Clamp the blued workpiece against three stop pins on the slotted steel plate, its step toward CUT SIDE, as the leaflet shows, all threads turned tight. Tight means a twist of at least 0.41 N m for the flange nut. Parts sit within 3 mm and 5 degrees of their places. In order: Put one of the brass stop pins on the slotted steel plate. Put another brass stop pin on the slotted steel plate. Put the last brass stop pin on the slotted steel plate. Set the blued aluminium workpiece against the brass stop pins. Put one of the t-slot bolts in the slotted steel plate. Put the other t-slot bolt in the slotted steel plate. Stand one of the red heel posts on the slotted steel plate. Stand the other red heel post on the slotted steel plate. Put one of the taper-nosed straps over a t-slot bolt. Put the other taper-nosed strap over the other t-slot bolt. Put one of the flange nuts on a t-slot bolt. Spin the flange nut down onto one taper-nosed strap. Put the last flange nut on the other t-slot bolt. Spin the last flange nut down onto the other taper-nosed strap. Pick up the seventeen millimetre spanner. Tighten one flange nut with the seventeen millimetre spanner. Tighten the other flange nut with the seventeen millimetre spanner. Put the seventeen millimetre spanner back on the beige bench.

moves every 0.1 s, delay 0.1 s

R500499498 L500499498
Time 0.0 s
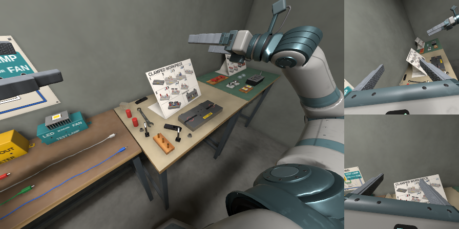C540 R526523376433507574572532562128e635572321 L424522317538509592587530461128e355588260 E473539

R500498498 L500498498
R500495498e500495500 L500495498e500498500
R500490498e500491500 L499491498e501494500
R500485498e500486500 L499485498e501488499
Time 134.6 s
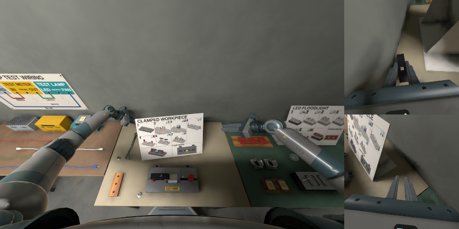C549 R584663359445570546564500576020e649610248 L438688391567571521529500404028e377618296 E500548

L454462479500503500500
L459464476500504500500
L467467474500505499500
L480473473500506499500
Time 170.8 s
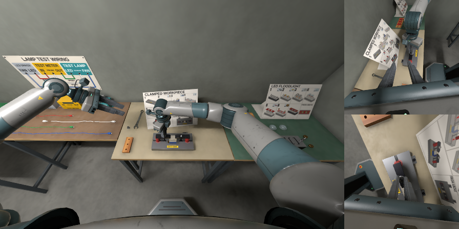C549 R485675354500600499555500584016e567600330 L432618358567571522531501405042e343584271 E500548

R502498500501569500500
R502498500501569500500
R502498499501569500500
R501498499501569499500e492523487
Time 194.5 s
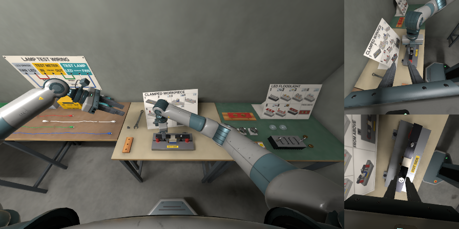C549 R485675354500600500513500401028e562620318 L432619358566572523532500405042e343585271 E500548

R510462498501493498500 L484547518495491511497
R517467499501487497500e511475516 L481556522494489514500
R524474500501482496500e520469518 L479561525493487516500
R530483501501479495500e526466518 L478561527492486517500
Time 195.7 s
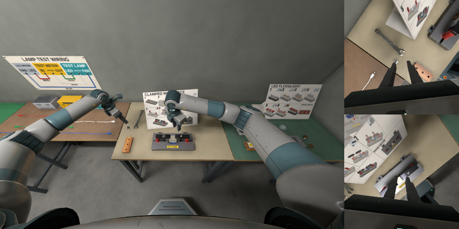C549 R508658357511599511568500427028e581600327 L412672381516598513571498429039e363599294 E500548

R531495506505477496500 L487540515489485511500
R530495506505477496500 L491535511491488509500
R529495505506477496500 L494530508493490507500
R528495506507478496500 L497519504
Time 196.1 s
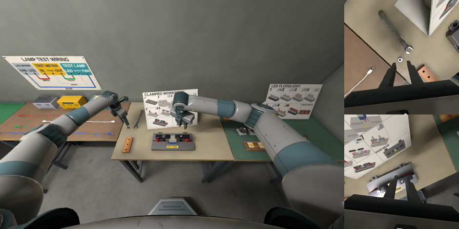C549 R517657359511598519585500448028e591596326 L408685386503600502581499441039e375603305 E500548

R528495505507478497500
R528494505507478497500
R527494504508478498500 L500499499
R527494505509478498500
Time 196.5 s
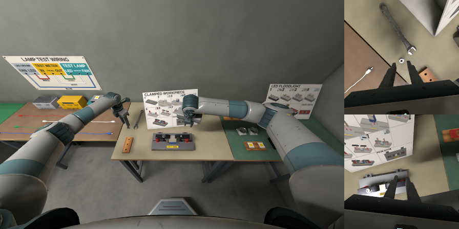C549 R527656361509595530596500471028e602592323 L407689387501600499583499444039e380605308 E500548

R527494504509478498500
R527494504509478499500
R526493503510479500500
R525493502511479500500e543488473
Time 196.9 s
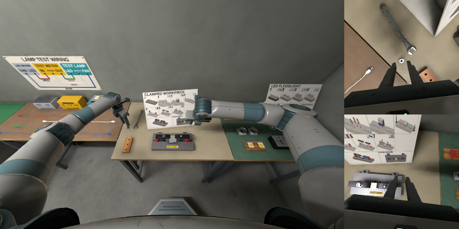C549 R535654363502591541600500496028e615589317 L407689387500600500583499444039e380605308 E500548

R524492500511479501500
R523492499512479502500
R523492498512480503500
R522492497513481504500
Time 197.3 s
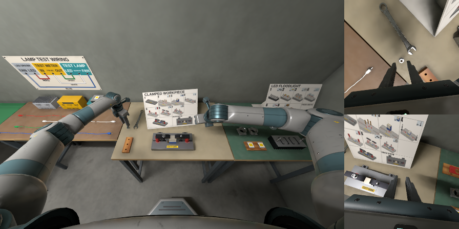C549 R543651364489585551598500520028e629585307 L407689387500600500583499444039e380605308 E500548

R520491495513481504500
R516491493513483504500
R513491492512485504500
R508493493509487504500
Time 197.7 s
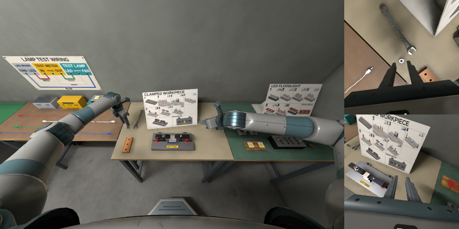C549 R549649362475576559592500540028e642583293 L407689388500600500583499444039e380605308 E500548

R504494495507490504500
R501497497504493503500
R500498498
hold
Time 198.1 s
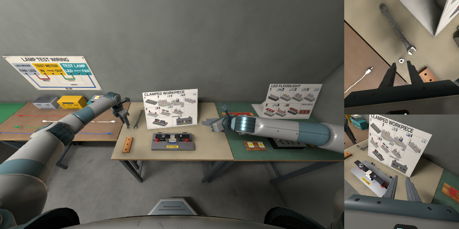C549 R550647361465571562587500549028e648581284 L407689388500600500583500444039e380605308 E500548

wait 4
R499499499 L499499499
hold
hold
hold
L500508499500499500500
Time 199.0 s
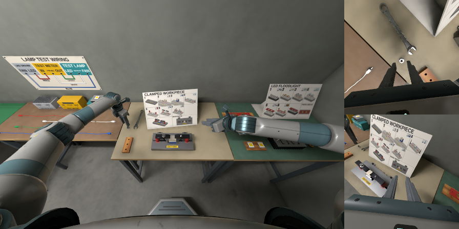C549 R550647361464570562587500550028e649581283 L407689388500600500583499444039e380605308 E500548

L500517500500499501500
L501523500500499501500
L501522500
L501519499
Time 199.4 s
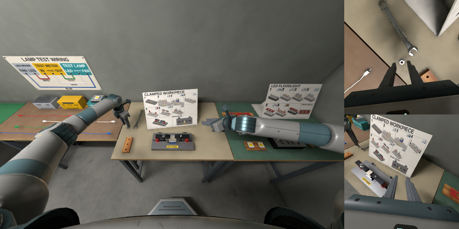C549 R550647361464570562587500550028e649581283 L407694388500600499584500445039e382606309 E500548

L500515498
L500512499
L500509499
L500506499
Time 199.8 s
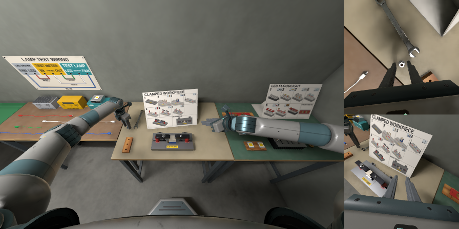C549 R550647361464570562587500550028e649581283 L407700388500600500584500445039e384609309 E500548

hold
hold
L499499499501500500461
hold
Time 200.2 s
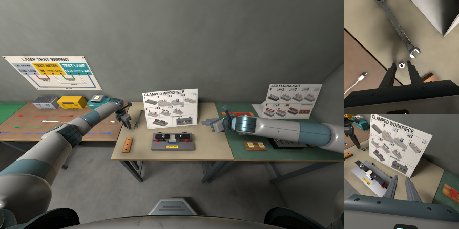C549 R550647361464570562587500550028e649581283 L407701388500600500584500445036e385609309 E500548

hold
hold
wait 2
L503492497500499500500
L507486496
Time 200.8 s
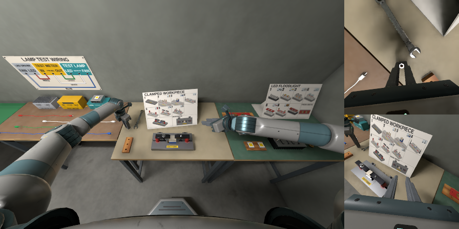C549 R550647361464570562587500550028e649581283 L407701388500600500584501445016e385609309 E500548

L514483494500497500500
L521483492500496500500
L530484491499495500500
L538484490499494500500
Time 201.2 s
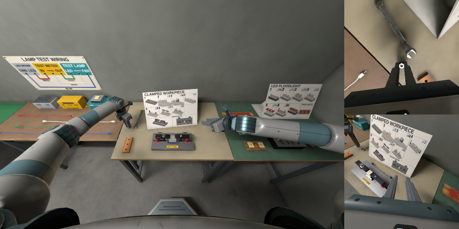C549 R550647361464570562587500550028e649581283 L411697387499600501585501448016e383609308 E500548

L549482489499492499500
L557480488500491499500
L562478488500490499500
L564477487500490500500
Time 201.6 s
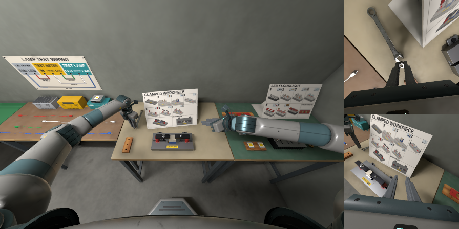C549 R550647361464570562587500550028e649581283 L425691384500600500589500455016e385609309 E500548

L565475486500490500500
L565475485500491500500
L564474484500491500500
L563474482499491500500
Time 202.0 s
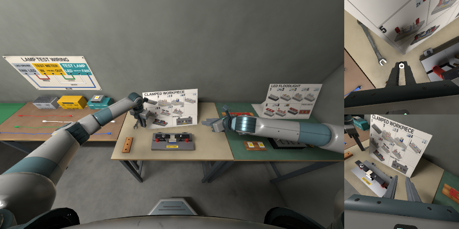C549 R550647361464570562587500550028e649581283 L446684379500600500594501465016e393610313 E500548

L562474480499491500500
L562475479499491499500e538506512
L562477477500491499500
L562478475500491500500
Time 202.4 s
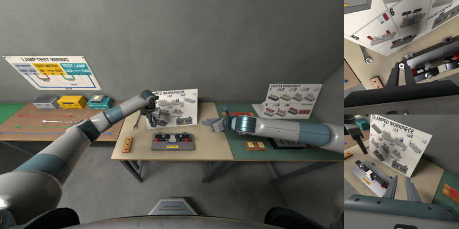C549 R550647361464570562587500550028e649581283 L467676374500600500597500475016e403611318 E500548

L561481472500491500500
L561484470500491500500e540497513
L561488468500491500500e539495512
L559492467500491500500e537489514
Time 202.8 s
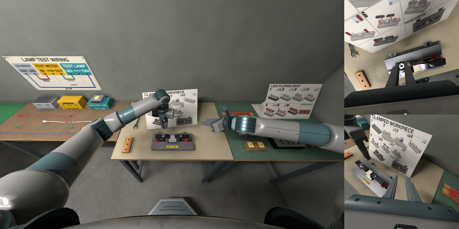C549 R550647361464570562587500550028e648581283 L488669365500600500599500486016e416613321 E500548

L554497468500492499500e537494510
L548502471500493499500
L538507475499494499500
L529509480499495499500
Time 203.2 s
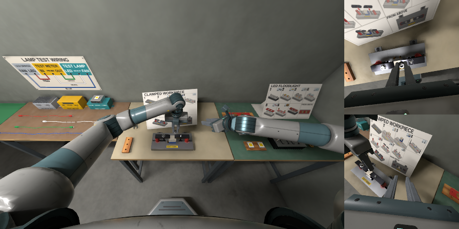C549 R550647361464570562587500550028e648581283 L506668355500600500600500495016e428611324 E500548

L517507487
hold
L502501497
hold
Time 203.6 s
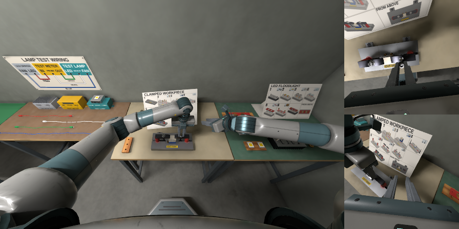C549 R550647361464570562587500550028e648581283 L514671350500600499600500500016e434614323 E500548

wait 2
L499499499
L499500501501500501500
L498501503
L498502504
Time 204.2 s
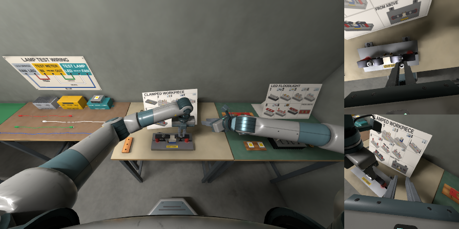C549 R550647361464570562587500550028e648581283 L514671350500600499600500500016e434614323 E500548

L498502504
L499502504
L499502504
L499502505501500500500
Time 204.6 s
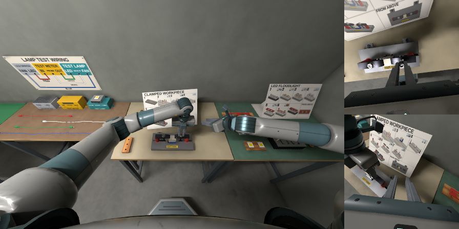C549 R550647361464570562587500550028e648581283 L514672352499600500600501500016e434613323 E500548

L499502504
L499503502
L499503500
L499503499
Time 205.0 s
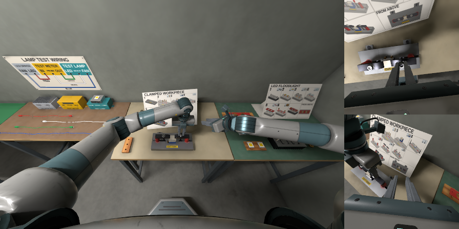C549 R550647361464570562587500550028e648581283 L514673354499600501600501500016e435613323 E500548

L499502499
L499502499
L499502499
L499502499
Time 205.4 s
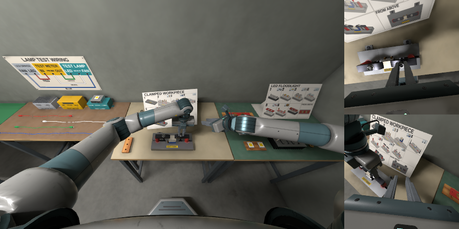C549 R550647361464570562587500550028e648581283 L514674354499600501600501500016e435614323 E500548

hold
L499501499
L499501498
hold
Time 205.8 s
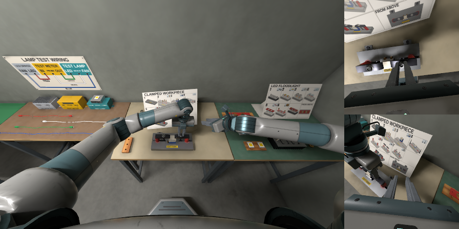C549 R550647361464570562587500550028e648581283 L514675354499600501600501500016e435614323 E500548

hold
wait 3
L498499499
hold
hold
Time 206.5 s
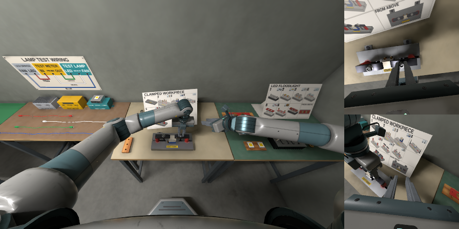C549 R550647361464570562587500550028e648581283 L514675354499600501600501500016e435614323 E500548

L498499499500522501500
L499499499500544501500
L498499499499561501500
L498499499499566501500
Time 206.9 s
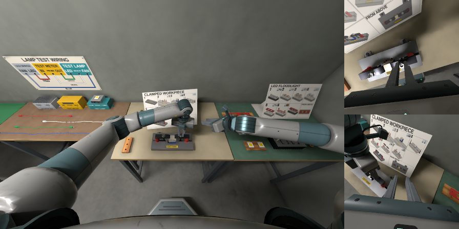C549 R550647361464570562587500550028e648581283 L514675354499600501596501471016e434612324 E500548

L498499499499568501500
L498499499499569501500
L498499499500569501500
L498499499500569501500
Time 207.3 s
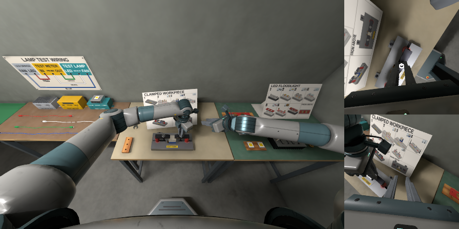C549 R550647361464570562587500550028e648581283 L514675354499600500549501413016e433605328 E500548

L498499499500569501500e501483508
L498499500499569501500
L498499500499569501500
L498499500499569501500
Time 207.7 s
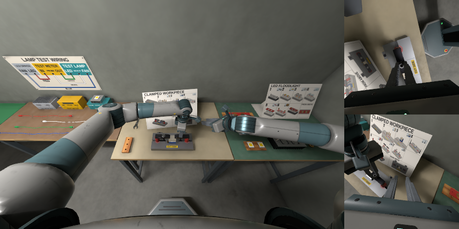C549 R550647361464570562587500550028e648581284 L514675354499600500472500404016e432599331 E500548

L498499499500569501500
L498499499500569501500
L498499499500569501500
L498499499500569501500
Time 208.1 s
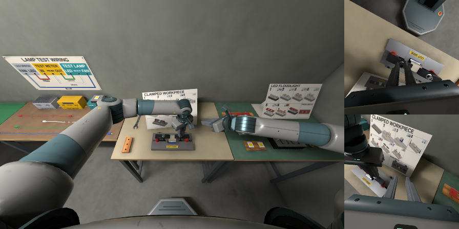C549 R550647361464570562587500550028e648581283 L514675354499600501412500452016e432593333 E500548

L498499499499569501500
L498499499499570501500
L498499499500569501500
L498499499500566501500
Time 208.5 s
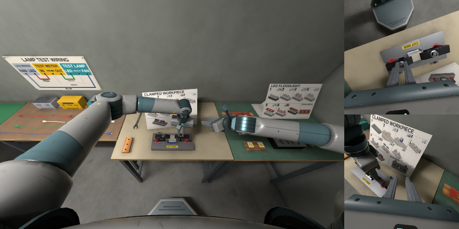C549 R550647361464570562587500550028e648581283 L514675354500600500404500528016e433588335 E500548

L498499499500547501500
L498499499500526502500
hold
hold
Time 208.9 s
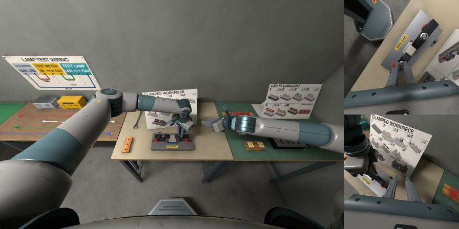C549 R550647361464570562587500550028e648581283 L514675354500600500430500571016e433584336 E500548

hold
hold
L498499499500500500512
hold
hold
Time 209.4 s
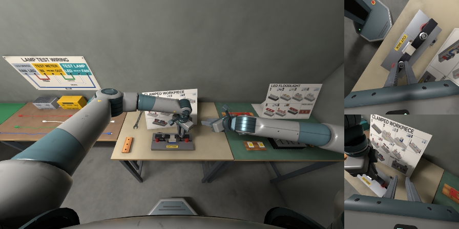C549 R550647361464570562587500550028e648581283 L513675354499600500430499572028e434584336 E500548

hold
L500499498501496500500
L499499498501489500500
L499499498500474500500
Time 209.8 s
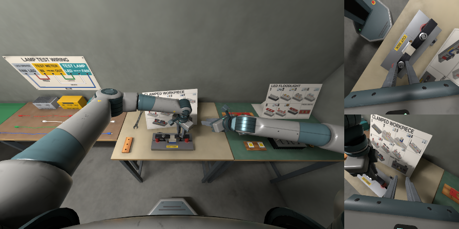C549 R550647361464570562587500550028e648581283 L514675354499600500430499571028e434584336 E500548

L498499499500457500500
L499499499500443500500
L499499499501435500500e500516495
L499499499501432500500
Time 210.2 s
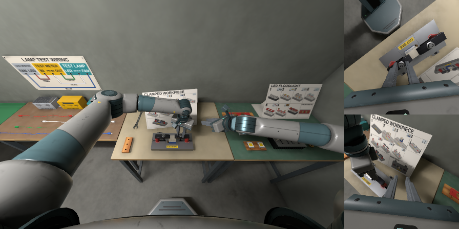C549 R550647361464570562587500550028e648581283 L513675353499600500407499538028e433586335 E500548

L499499499501431499500
L499499499501431499500
L499499499501431499500
L499499499501432500500
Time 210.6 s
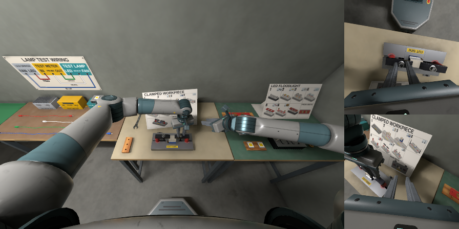C549 R550647361464570562587500550028e648581283 L513676353499600500408499462028e432591334 E500548

L499500499501432500500
L499499499501432500500
L500499498501431499500e502521491
L499499499501431499500
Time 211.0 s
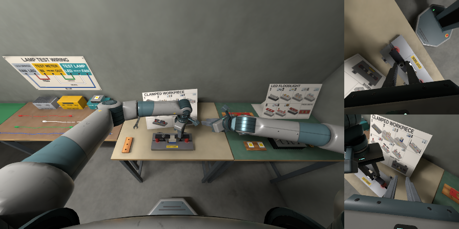C549 R550647361464570562587500550028e648581283 L513676354499600500461500408028e432596332 E500548

L499499498501431499500
L499499499501431500500
L499499499501431500500
L499499499501431500500
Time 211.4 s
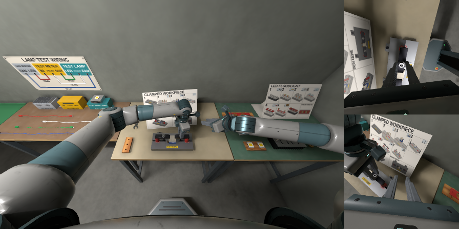C549 R550648361464570562587500550028e648581283 L513676353499600500538501407028e432604329 E500548

L499500499501432500500
L499500498501432500500
L499499499501432500500e508523487
L499499499501431500500
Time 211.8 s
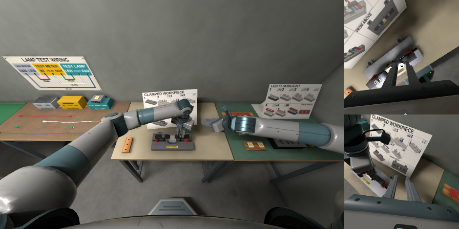C549 R550648361464570562587500550028e648581283 L513676353499600500592501461028e433610325 E500548

L499499499501431500500
L499499499501431500500
L499499499501431500500
L499500499501431500500
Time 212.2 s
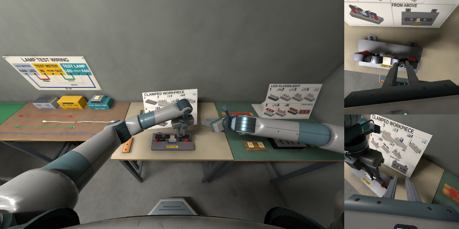C549 R550647361464570562587500550028e648581283 L514675354499600500593501538028e436618320 E500548

L499500499501431500500
L499499499501443500500e515520483
L499499498501464500500
hold
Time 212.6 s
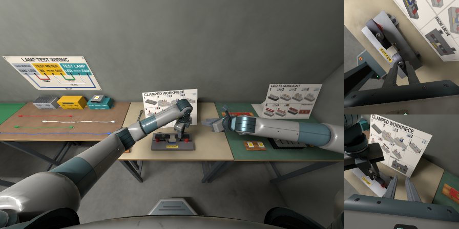C549 R550647361464570562587500550028e648581283 L514676354499600500541500591028e440625315 E500548

hold
hold
hold
L499499499500500500472
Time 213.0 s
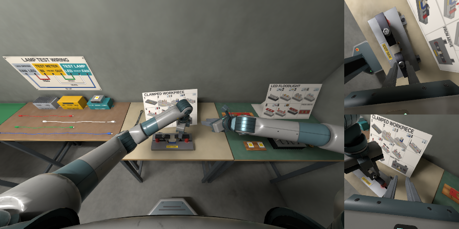C549 R550648361464570562587500550028e648581284 L513676353499600501527500596028e441627313 E500548

hold
hold
hold
L499499499500513500500e493486512
L499499499500535500500e483467527
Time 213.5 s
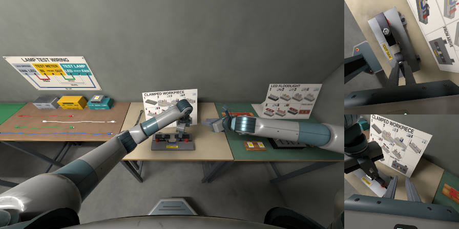C549 R550648361464570562587500550028e648581283 L513676353499600500527500596016e441627313 E500548

L499499499500556500500
L498499499499567500500
L498499499499571500500
L498499499499572500500
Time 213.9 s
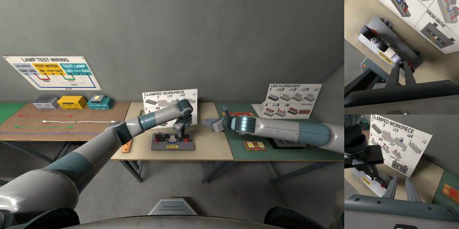C549 R550648361464570562587500550028e648581284 L514676354499600501570500571016e436617321 E500548

L498499499499573501500
L498499498499573501500
L498499498499573501500
L498499498499573501500
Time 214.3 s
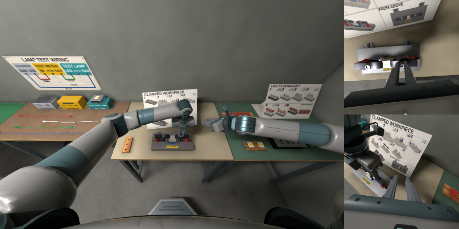C549 R550647361464570562587500550028e648581283 L514676354499600501600501496016e433608326 E500548

L498498499499573501500
L498498499499573501500
L498498499499573501500
L498498499499573501500
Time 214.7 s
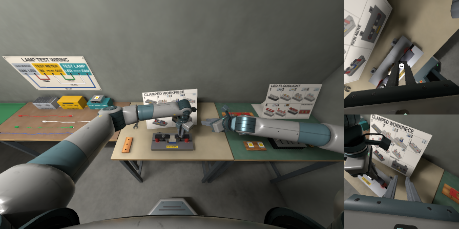C549 R550647361464570562587500550028e648581283 L514676353500600501564501424016e432601330 E500548

L498498499500573501500
L498498499500573501500
L498498499500573501500
L498498499499573501500
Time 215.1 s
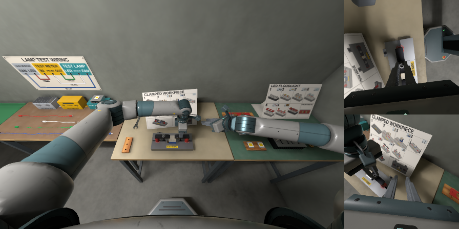C549 R550647361464570562587500550028e648581283 L514676353500600501487501401016e432594332 E500548

L499498499499573501500
L498499499500573501500
L499499499500573501500
L498498498500573501500
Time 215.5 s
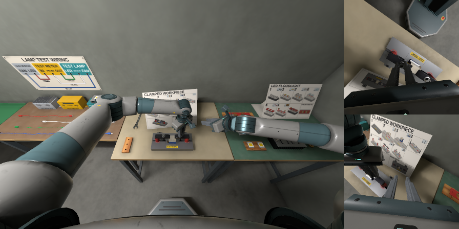C549 R550647361464570562587500550028e648581283 L514676353500600501418500443016e432589334 E500548

L498498499500573502500
L498498499499573502500
L498498499499573502500
L498498499499573501500
